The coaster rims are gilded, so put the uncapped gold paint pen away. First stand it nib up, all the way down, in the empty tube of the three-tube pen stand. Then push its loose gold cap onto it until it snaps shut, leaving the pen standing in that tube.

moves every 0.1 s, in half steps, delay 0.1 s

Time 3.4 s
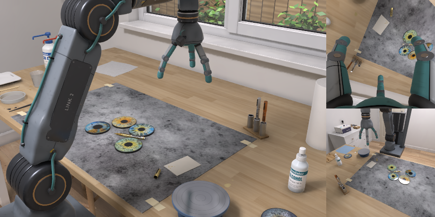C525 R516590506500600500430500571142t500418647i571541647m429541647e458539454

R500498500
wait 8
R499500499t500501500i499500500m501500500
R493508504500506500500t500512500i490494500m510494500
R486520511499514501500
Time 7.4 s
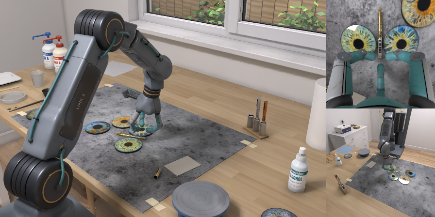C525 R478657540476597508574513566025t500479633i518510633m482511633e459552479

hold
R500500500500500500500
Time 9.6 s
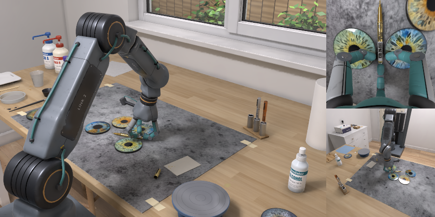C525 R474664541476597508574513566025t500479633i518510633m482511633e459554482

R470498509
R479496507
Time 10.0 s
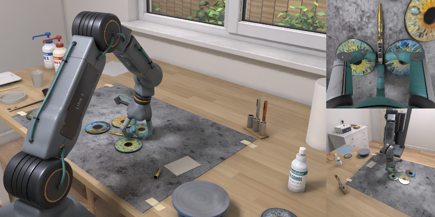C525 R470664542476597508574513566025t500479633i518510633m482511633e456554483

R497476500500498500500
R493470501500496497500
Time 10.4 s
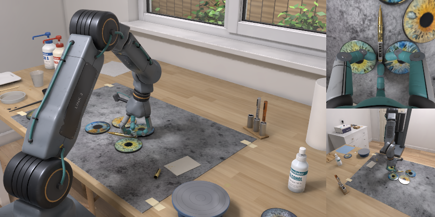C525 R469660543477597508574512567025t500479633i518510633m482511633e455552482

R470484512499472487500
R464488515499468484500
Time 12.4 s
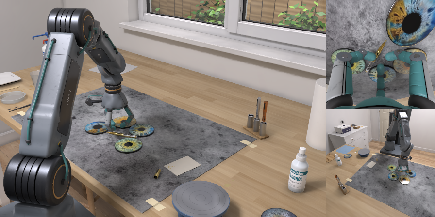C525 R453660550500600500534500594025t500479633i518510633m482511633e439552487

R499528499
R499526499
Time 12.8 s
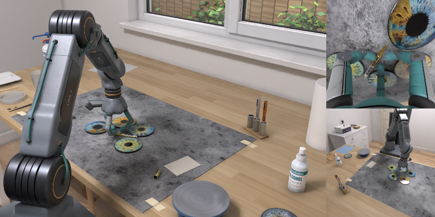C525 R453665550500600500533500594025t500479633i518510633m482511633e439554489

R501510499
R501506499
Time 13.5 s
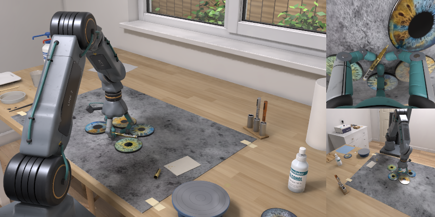C525 R453667550500600500533500594024t500480632i518510632m483510632e439554490

Rt500504500i496498500m504498500
Rt500498500i496498500m500501500
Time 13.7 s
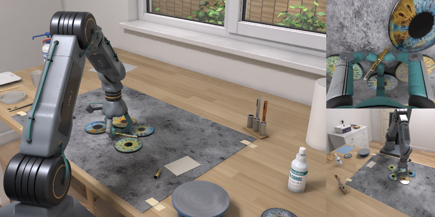C525 R453667550500600500533500594017t500484633i515509632m485508633e439554490

Ri496497500m499500500
Ri496497500m499500500
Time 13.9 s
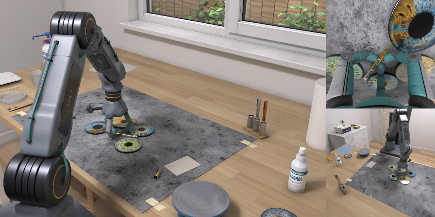C525 R453667549500600500533500594015t500484633i513508633m486508633e439554490

Rt500501500i500499500m500499500
Rt500505497i496497496m506497496
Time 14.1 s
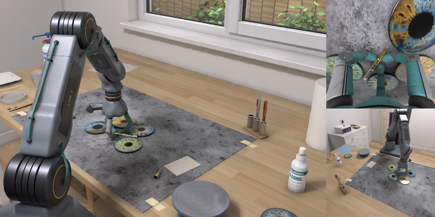C525 R453667550500600500533500594015t500482633i511507633m485508633e439554490

Rt500509495i491495492m511494492
Rt500511493i487492489m514492490
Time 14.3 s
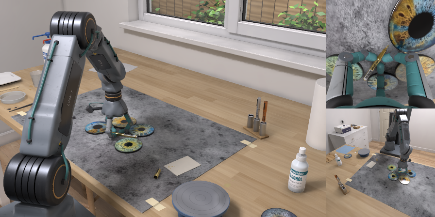C525 R453667550500600500533500594014t500483632i510506632m486508632e439554490

Rm510493492
Rt500510495i491492493m509493494
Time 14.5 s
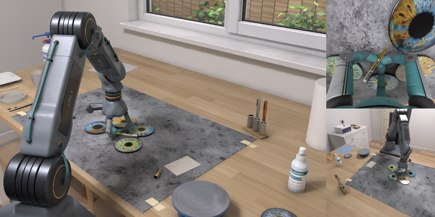C525 R453667550500600500533500594007t500485631i506506629m492507629e439554490

Rm509493493
hold
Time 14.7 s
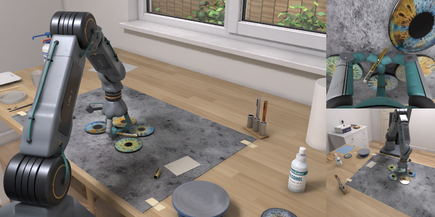C525 R453667550500600500533500594006t500485631i506506630m492507630e439554490

Ri491492491
hold
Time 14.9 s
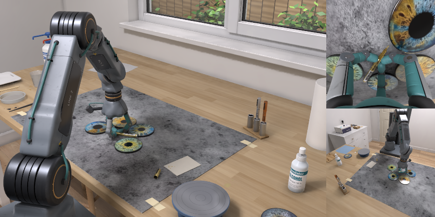C525 R453667550500600500533500594006t500486631i506506630m492507630e439554490

hold
R501492499
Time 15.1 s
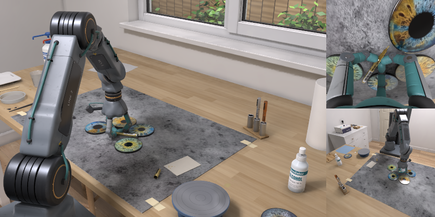C525 R453667550500600500533500594005t500486631i506506630m493507630e439554490

R501486499
R504474499
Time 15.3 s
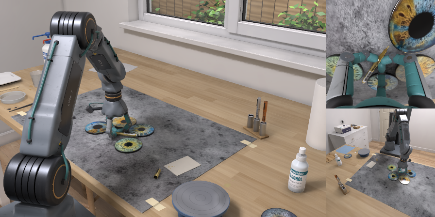C525 R453667550500600500533500594005t500486631i506506630m493507630e439554490

R507466499499496499500
R510454499499486496500
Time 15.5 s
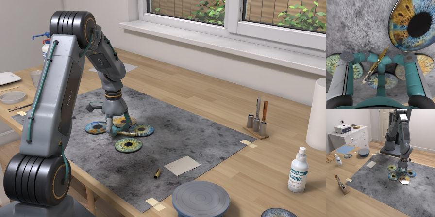C525 R453665550500600500533500595005t500486631i506506630m493507630e439554489

R514444500497476491500m507493494
R527438502495462486500
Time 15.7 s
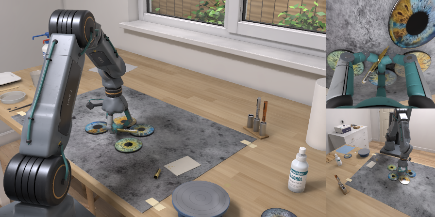C525 R454662550501600500530500595005t500486631i506506630m493507630e439553488

R541436502490452481500
R559438504488442479500
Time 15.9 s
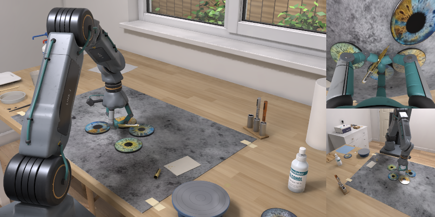C525 R455658550504600499522500598005t500486631i506506630m493507630e438551486

R572446506486436477500
R582456504483434474500
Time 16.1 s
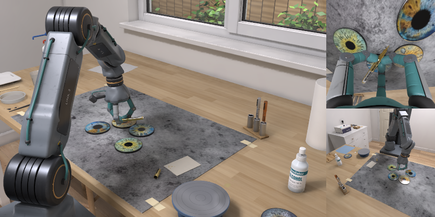C525 R460652550510599497506502600005t500486631i506506630m493507630e438550485

R585466504481434474500
R586474506478434474500
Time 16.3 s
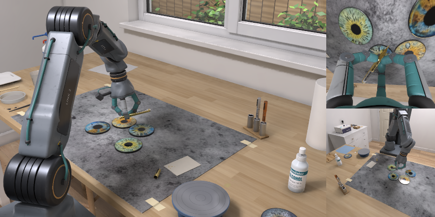C525 R468648551520598495483508598005t500486631i506506630m493507630e440551486

R586478506475434474500i491491490m506493494
R586480506472434474500
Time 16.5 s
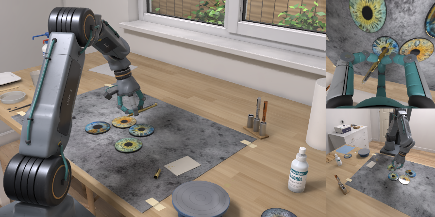C525 R473646551525596494470514594005t500486631i506506630m493507630e440551486

R586482506472436474500
R585482504469438474500
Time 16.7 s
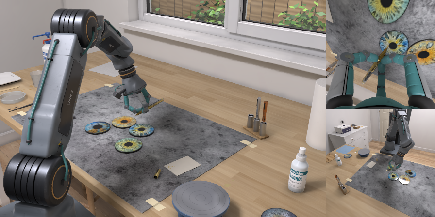C525 R481645552533594492454523586005t500486631i506506630m493507630e441553487

R583482506467438474500
R582482504464440474500
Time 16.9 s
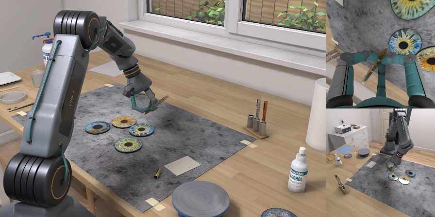C525 R488643552541591491442534574005t500486631i506506630m493507630e443554488

R582482504462442475500
R582482504459442475500
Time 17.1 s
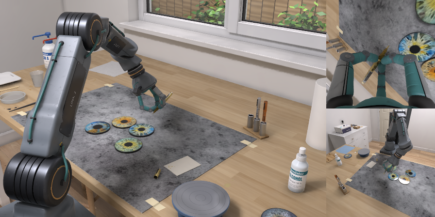C525 R495642553549586490433545559005t500486631i506506630m493507630e444555490

R582484504458444474500
R582484504455446474500
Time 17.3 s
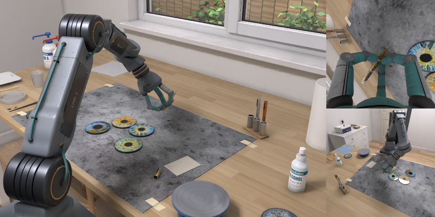C525 R502640553557582490428555542005t500486631i506506630m493507630e445557491

R581484503455448474500
R581484503452450474500
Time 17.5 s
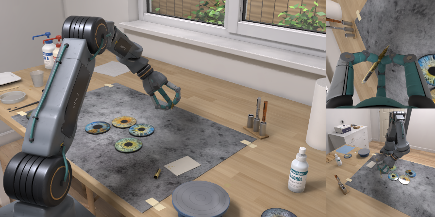C525 R509639554564576489427564523005t500486631i506506630m493507630e447558492

R579484504450452474500
R581482506447454474500i491490490m505493495
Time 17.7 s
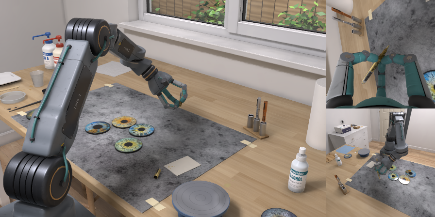C525 R516638554571570489430571504005t500486631i506506630m493507630e448560493

R582484504447456474500
R583484503445458472500
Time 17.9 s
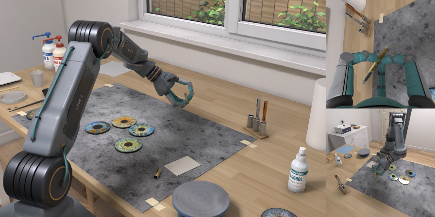C525 R522637555577563489436575484005t500486631i506506630m493507630e450562495

R583484503443460472500
R585482504443462472500
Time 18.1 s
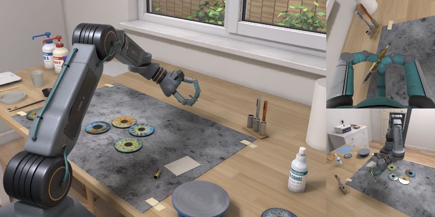C525 R529635555583556490445576465005t500486631i505506630m493507630e452564496

R585482504440464472500
R586484506440468472500
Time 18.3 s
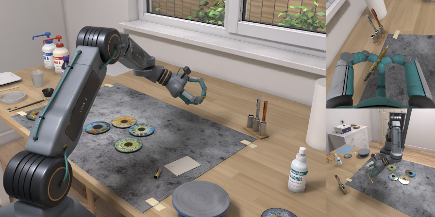C525 R536634555588547490455572447005t500486631i505506630m493507630e455567497

R588484504438470471500
R589484506438472471500i491489489
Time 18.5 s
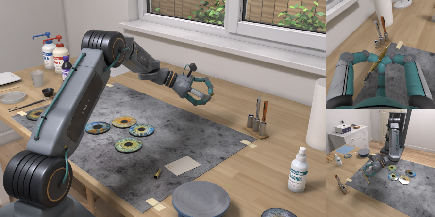C525 R544632556592539492466564431005t500486631i505506630m493507630e458570498

R592484503437474469500
R592484503437478469500
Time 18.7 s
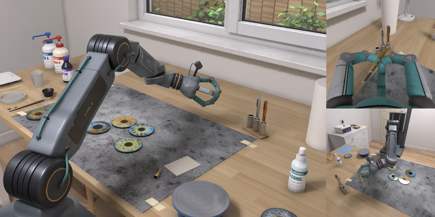C525 R551631557595530493477553419005t500486631i505506630m493507630e461573499

R596486502437480469500
R593488502438484471500
